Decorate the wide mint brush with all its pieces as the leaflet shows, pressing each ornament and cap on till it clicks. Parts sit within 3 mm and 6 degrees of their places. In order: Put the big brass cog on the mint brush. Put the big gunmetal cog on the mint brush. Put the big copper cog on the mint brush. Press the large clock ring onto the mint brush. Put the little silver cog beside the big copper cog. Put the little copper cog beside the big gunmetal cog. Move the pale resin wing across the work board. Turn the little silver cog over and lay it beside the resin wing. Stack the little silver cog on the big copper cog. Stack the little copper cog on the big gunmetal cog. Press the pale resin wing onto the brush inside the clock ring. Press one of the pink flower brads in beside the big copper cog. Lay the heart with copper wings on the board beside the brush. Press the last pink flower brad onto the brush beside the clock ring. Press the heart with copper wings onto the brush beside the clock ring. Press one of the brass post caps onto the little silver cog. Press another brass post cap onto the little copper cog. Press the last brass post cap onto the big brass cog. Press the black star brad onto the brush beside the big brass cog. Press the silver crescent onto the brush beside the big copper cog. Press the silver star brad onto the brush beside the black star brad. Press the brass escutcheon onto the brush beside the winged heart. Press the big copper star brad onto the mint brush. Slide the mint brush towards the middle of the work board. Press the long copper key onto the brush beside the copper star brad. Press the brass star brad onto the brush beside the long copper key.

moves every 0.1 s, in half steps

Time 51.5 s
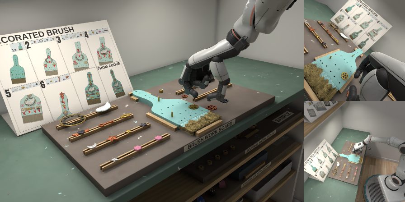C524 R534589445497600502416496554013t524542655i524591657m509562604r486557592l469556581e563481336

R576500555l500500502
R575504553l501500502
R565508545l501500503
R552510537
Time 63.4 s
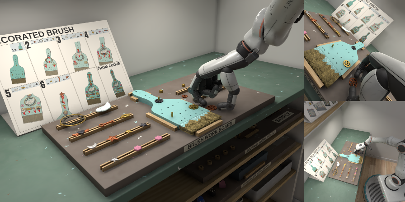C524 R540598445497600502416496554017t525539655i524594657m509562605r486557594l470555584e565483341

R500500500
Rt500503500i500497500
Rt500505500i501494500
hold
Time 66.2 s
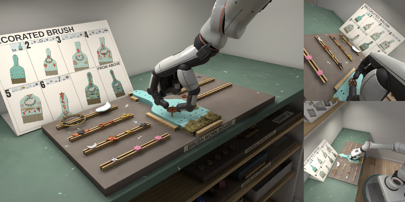C524 R508588425498600503416497553012t525542655i526587657m509564589r486561580l469560572e559477320

R499502498
hold
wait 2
R500500500
R500502500498500501500
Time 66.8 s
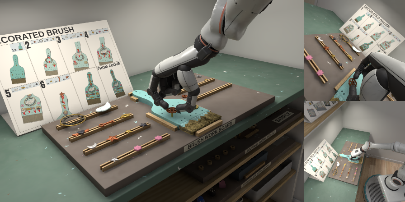C524 R508588425497600503416496553012t525542655i526587657m509564589r486561580l469560572e559477321

R500504500
R500504500
R500506500
R502508499
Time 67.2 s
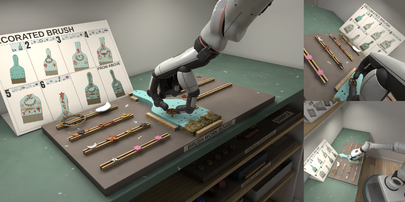C524 R508590425497600502416496553012t525542655i526587657m509564589r486561580l469560572e559477322

R501510497
R501510497
R499510498
R500508500
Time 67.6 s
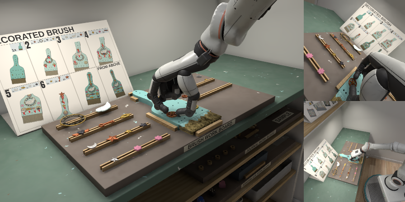C524 R508592425497600502416496553012t525542655i526587657m509564589r486561580l469560572e558477323

R500508500
R502506499
hold
hold
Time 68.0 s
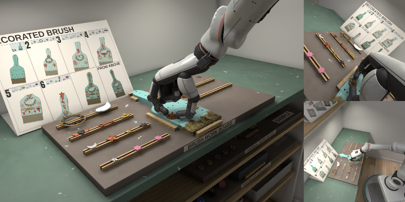C524 R508593425497600502416496553012t525542655i526587657m509564589r486561580l469560572e558478324

Rt501509497i501492496
Rt500503499i500497499
Rt500499500i500501500
Rt500498500
Rt500497500i500503500
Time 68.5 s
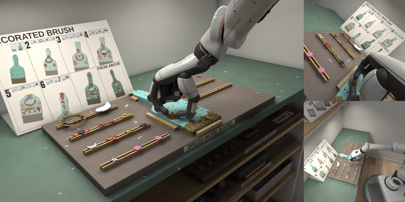C524 R508593425497600502416496553013t525541655i526588657m509564589r486561580l469560572e558478323

Rt500499500i500504500m500499504r500499502l500499502
Rt500501500i499503500m500498509r500498506l501496504
Rt500502500m500497511r500498505l500498506
R499498498t500502500m500499510r500498509l502497505
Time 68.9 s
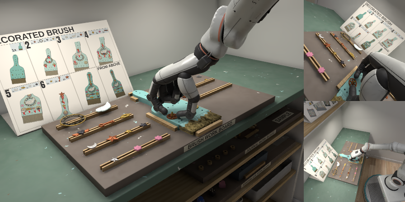C524 R508593425497600502416496553013t525541655i525591657m509561599r486559585l469557577e558478324

R499488498m500500507l501499507
R497478499t500498500i500503500m500501505r500499507
R480472499502498499500t499492500i499508499r500500503l500501504
R457472500499496498500t497487505i497513505r500500502l500500502
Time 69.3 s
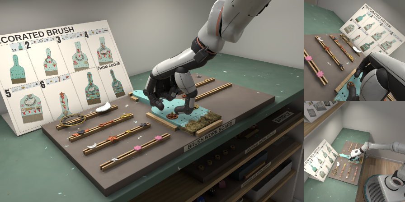C524 R505589425497600502415496553020t524537655i524596657m509562605r486557593l469556583e558477322

R428476501499494498500t496486511i497513511r500500501l501500502
R407482503499494498500t495492510i498509510
R396488503500494500500t496497506
R396490503501494502500
